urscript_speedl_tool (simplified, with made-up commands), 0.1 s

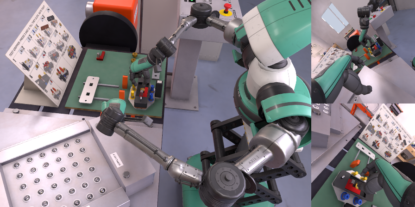R -9 845 906, 4 100 1, -99 4 14, 10, tips 15 28 124, 17 62 126, 6 44 64, -10 42 57, -22 41 52. L -67 772 637, -1 98 21, 2 21 -98, 67, tips 15 -6 125, 24 -88 126, 6 -88 125, -10 -40 66, -21 -39 59. Base. Camera 951, 5 73 68, 100 -7 0

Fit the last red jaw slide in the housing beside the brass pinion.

right: speedl(in_tool([-0.161, 0.166, -0.016, 0.00, 0.00, 0.00]), a=5)
right: rq_move(218)
right: set_thumb([0.001, 0.014, 0.000])
right: set_index([0.000, 0.000, 0.000])
right: set_middle([0.000, 0.006, 0.014])
right: set_ring([0.001, -0.012, 0.035])
right: set_little([-0.009, 0.014, 0.010])
left: speedl(in_tool([0.000, 0.000, 0.000, 0.00, 0.00, 0.00]), a=5)
left: rq_move(75)
left: set_thumb([0.000, 0.000, 0.000])
left: set_index([0.000, 0.000, 0.000])
left: set_middle([0.000, 0.000, 0.000])
left: set_ring([0.000, 0.000, 0.000])
left: set_little([0.000, 0.000, 0.000])
set_base([0.000, 0.000, 0.00])
